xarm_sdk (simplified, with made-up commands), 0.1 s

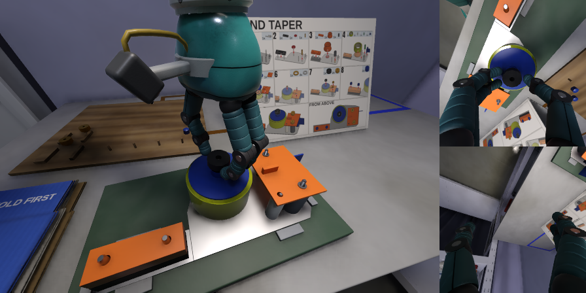R 344 -250 275, 32 -12 -94, 35 94 0, 126, tips 0 -75 146, 12 74 147, -12 74 147. L 314 112 113, 1 -2 -100, 27 96 -2, 35, tips 0 27 146, 12 -26 147, -12 -26 147. Base. Head 28 40. Camera 183 40 254, 68 36 -64, 47 -88 0
right.set_servo_cartesian([343.6, -250.1, 274.6, -179.7, 19.8, 159.6])
right.set_gripper_position(850)
right.move_thumb(0.0, -74.9, 145.6)
right.move_index(11.5, 73.6, 146.7)
right.move_middle(-11.5, 73.6, 146.7)
left.set_servo_cartesian([314.2, 112.1, 113.0, -179.0, 0.9, 164.2])
left.set_gripper_position(238)
left.move_thumb(0.0, 26.6, 145.7)
left.move_index(11.5, -25.7, 146.9)
left.move_middle(-11.5, -25.9, 146.7)
base.move(0.0, 0.0, 0.0)
head.move(27.9, 39.9)

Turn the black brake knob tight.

right.set_servo_cartesian([343.6, -250.2, 275.0, -179.8, 19.9, 159.6])
left.set_servo_cartesian([314.0, 112.1, 113.1, -178.9, 1.0, 165.3])
left.set_gripper_position(236)
left.move_thumb(0.0, 26.0, 145.7)
left.move_index(11.5, -24.9, 146.8)
left.move_middle(-11.5, -26.1, 146.6)
base.move(-0.1, 0.0, 0.0)
